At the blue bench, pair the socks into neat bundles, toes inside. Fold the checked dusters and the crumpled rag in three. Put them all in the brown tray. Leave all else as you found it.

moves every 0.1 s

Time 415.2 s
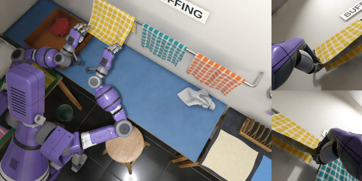C569 R476753410555524580514403520000t514542624i521549625m503547625r488547622e485795308 L435753438555524580486597480000t513458624i522452625m504451626r487453622e334789410

R495495493497500502500 L494494492497500502500
R492492488495500503500 L491491488495500503500
R490491485494500504500 L490491486494500504500
R489490483493500505500 L489491483493500505500
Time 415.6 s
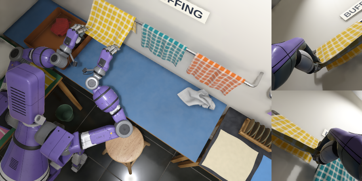C569 R473751406554530579517405525000t514542624i522549625m503547625r488547622e485792307 L433751434554530578483595475000t513458624i522452625m504451626r487453622e333785410

R489491483493500505500 L489491482493500505500e496484500
R489492483493500505500 L489493483493499505500e499483499
R489494484493500505500 L489493484493499505500e499484499
R488495484493500504500e500484499 L489495483493500505500e499486499
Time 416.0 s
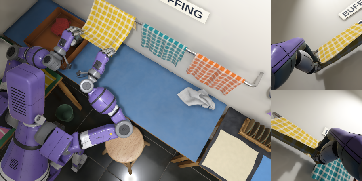C569 R468748398551542575524409535000t514543624i522549625m503547625r488547622e486786307 L427748426551542575476591465000t513458624i522452625m504451626r487453622e332779410

R488496484493500504500 L489496483493500505500
R489496483493500505500 L488497483493500505500
R488497482492500506500 L488498482492500505500
R488498483492500505500 L488498483492500505500
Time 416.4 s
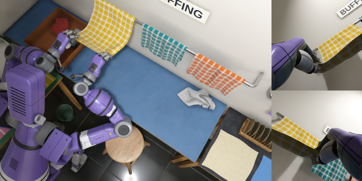C569 R463747391548553570530415543000t514543624i522549625m503547625r488547622e485781307 L422747419548553570470585456000t513458624i522452625m504451626r487453622e332774409

R488498483492500505500 L489497483493500505500
R489499483493500505500 L489498483493500505500t507464480e501487498
R489500484493500505500 L489501484492500505500e502487498
R490503485493500505500e498491503 L490503485492499505500e502490498
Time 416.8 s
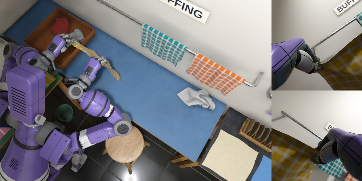C569 R458748384544563564536422552000t514543623i522549625m503547625r488547622e484776309 L417747412544563564464577448000t513457624i522452625m504451627r487453622e332770408

R491504487493500504500e497488501 L491504487494499504500
R493506490494501504500e500491499 L493506490495500504500
R495504493496500503500e500491497 L495505493496500503500
R497503496 L497503496
